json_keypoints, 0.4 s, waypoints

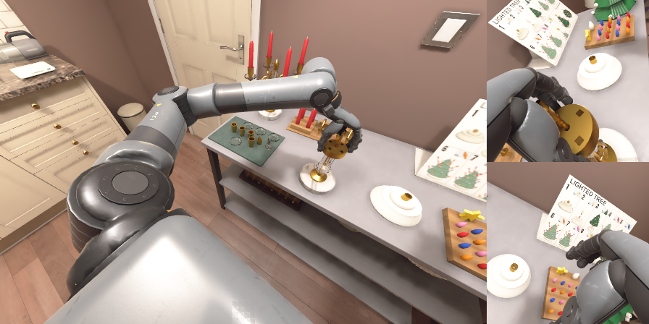R 491 -257 328, 1 1 -100, 97 -26 0, 96, tips 17 -13 122, 29 106 123, 6 107 125, -18 107 121. L 566 41 188, -11 -11 -99, -63 78 -2, 72, tips 17 -3 123, 28 -90 124, 6 -92 125, -13 -42 57. Base. Head 38 50. Camera 111 47 541, 51 39 -77, 61 -79 0
{"right": {"points": [489.9, -258.1, 448.4, 434.7, -242.0, 328.1, 546.7, -272.2, 328.6], "thumb": [16.9, -12.7, 121.9], "index": [29.1, 106.0, 123.5], "middle": [5.6, 107.0, 124.6], "ring": [-18.0, 106.8, 121.1]}, "left": {"points": [579.6, 54.9, 306.0, 537.5, 76.8, 186.6, 595.4, 5.5, 188.5], "thumb": [17.1, -2.7, 123.3], "index": [27.5, -90.3, 124.5], "middle": [5.6, -91.9, 124.7], "ring": [-13.5, -42.4, 57.5]}, "base": [0.0, 0.0, 0.000], "head": [0.659, 0.873]}

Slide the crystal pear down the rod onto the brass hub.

{"right": {"points": [490.2, -258.1, 448.2, 435.0, -242.0, 328.0, 547.0, -272.2, 328.5]}, "left": {"points": [584.2, 58.3, 307.8, 542.6, 79.4, 188.4, 599.3, 9.6, 190.2], "thumb": [17.1, -3.0, 123.4], "index": [27.5, -90.1, 124.4], "middle": [5.6, -90.0, 124.6], "ring": [-13.4, -39.9, 65.5]}}
